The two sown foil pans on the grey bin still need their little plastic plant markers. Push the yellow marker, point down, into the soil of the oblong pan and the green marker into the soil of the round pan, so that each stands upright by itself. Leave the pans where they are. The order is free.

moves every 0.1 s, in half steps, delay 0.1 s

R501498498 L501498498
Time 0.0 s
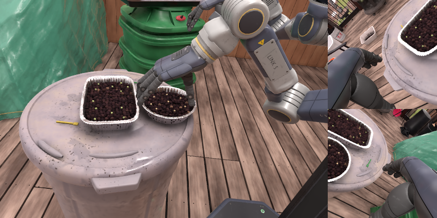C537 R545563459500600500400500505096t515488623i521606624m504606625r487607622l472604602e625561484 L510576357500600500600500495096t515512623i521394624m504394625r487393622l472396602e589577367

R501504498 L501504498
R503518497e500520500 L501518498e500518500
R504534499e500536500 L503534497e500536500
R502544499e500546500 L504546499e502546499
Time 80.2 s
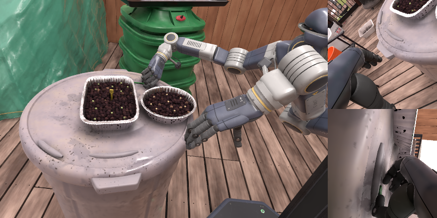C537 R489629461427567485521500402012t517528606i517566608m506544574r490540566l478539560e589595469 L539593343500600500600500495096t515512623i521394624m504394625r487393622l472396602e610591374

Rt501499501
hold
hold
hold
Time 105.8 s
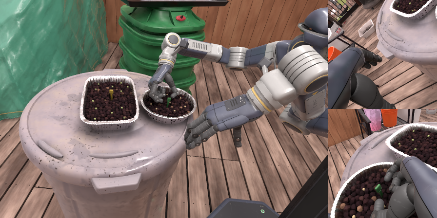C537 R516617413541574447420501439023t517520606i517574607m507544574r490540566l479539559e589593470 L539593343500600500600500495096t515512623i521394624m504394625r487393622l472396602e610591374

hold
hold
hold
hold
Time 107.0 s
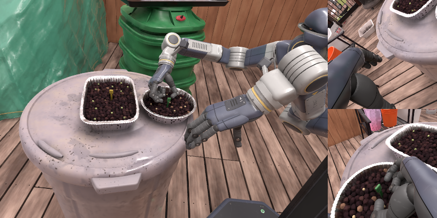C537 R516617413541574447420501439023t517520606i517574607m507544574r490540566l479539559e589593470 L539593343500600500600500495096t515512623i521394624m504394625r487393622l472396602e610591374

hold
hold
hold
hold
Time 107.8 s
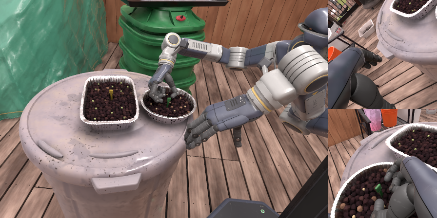C537 R516617413541574447420501439023t517520606i517574607m507544574r490540566l479539559e589593470 L539593343500600500600500495096t515512623i521394624m504394625r487393622l472396602e610591374

hold
hold
hold
hold
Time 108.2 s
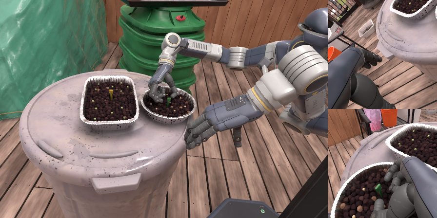C537 R516617413541574447420501439023t517520606i517574607m507544574r490540566l479539559e589593470 L539593343500600500600500495096t515512623i521394624m504394625r487393622l472396602e610591374

hold
hold
hold
hold
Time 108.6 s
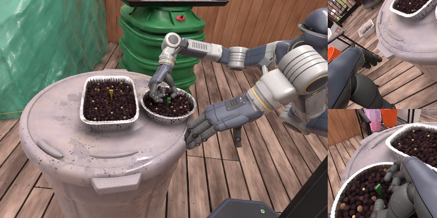C537 R516617413541574447420501439023t517520606i517574607m507544574r490540566l479539559e589593470 L539593343500600500600500495096t515512623i521394624m504394625r487393622l472396602e610591374

hold
hold
hold
hold
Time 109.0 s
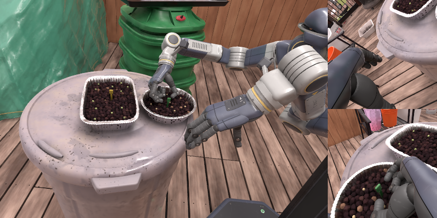C537 R516617413541574447420501439023t517520606i517574607m507544574r490540566l479539559e589593470 L539593343500600500600500495096t515512623i521394624m504394625r487393622l472396602e610591374

hold
hold
R492474509t499497500i499504500
R484450522t499496501
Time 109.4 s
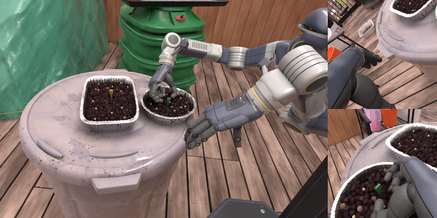C537 R515615414541574447421501439024t516520606i517574607m507544574r490540566l479539559e588592470 L539593343500600500600500495096t515512623i521394624m504394625r487393622l472396602e610591374

R478434530
R474428533
R472426533e468444505
R474428531
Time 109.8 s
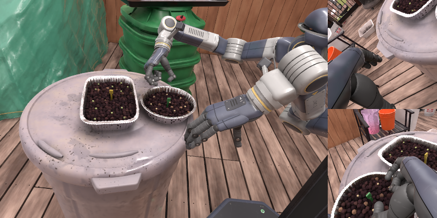C537 R508598423541574447420501439029t515516607i516577607m507544574r490540566l479539559e582582472 L539593343500600500600500495096t515512623i521394624m504394625r487393622l472396602e610591374

R479436527
R484448522
R491470511
hold
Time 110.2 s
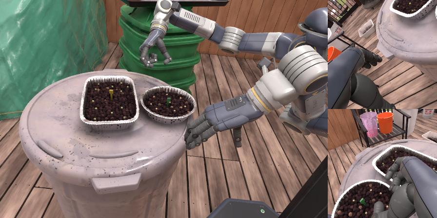C537 R505589427541574447420501439029t515516607i516577607m507544574r490540566l479539559e577574471 L539593343500600500600500495096t515512623i521394624m504394625r487393622l472396602e610591374

hold
hold
hold
hold
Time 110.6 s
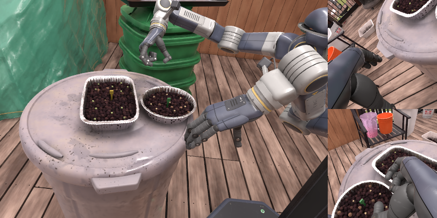C537 R505589427541574447421501439029t515516607i516577607m507544574r490540566l479539559e577574471 L539593343500600500600500495096t515512623i521394624m504394625r487393622l472396602e610591374

hold
hold
hold
hold
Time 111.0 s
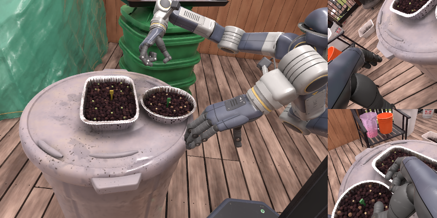C537 R505589427541574447420501439029t515516607i516577607m507544574r490540566l479539559e577574471 L539593343500600500600500495096t515512623i521394624m504394625r487393622l472396602e610591374

hold
hold
hold
hold
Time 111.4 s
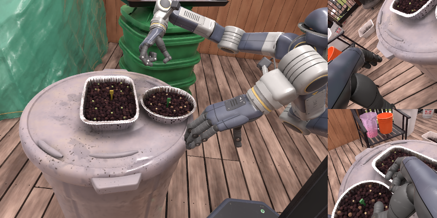C537 R505589427541574447420501439029t515516607i516577607m507544574r490540566l479539559e577574471 L539593343500600500600500495096t515512623i521394624m504394625r487393622l472396602e610591374

hold
hold
hold
hold
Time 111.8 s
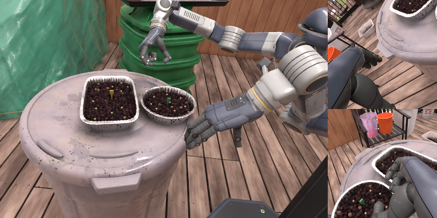C537 R505589427541574447420501439029t515516607i516577607m507544574r490540566l479539559e577574471 L539593343500600500600500495096t515512623i521394624m504394625r487393622l472396602e610591374

hold
hold
hold
hold
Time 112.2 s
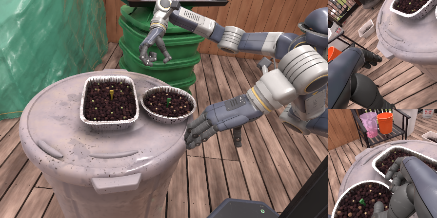C537 R505589427541574447420501439029t515516607i516577607m507544574r490540566l479539559e577574471 L539593343500600500600500495096t515512623i521394624m504394625r487393622l472396602e610591374

hold
hold
hold
hold
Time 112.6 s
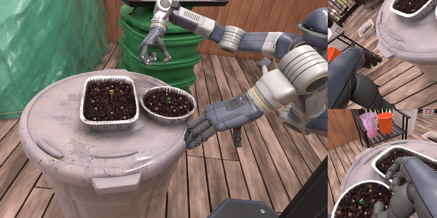C537 R505589427541574447420501439029t515516607i516577607m507544574r490540566l479539559e577574471 L539593343500600500600500495096t515512623i521394624m504394625r487393622l472396602e610591374

hold
hold
hold
hold
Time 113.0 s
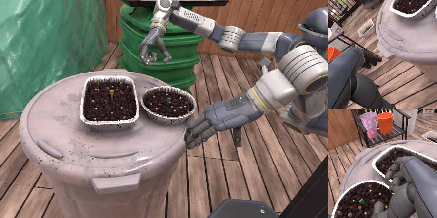C537 R505589427541574447420501439029t515516607i516577607m507544574r490540566l479539559e577574471 L539593343500600500600500495096t515512623i521394624m504394625r487393622l472396602e610591374

hold
hold
hold
hold
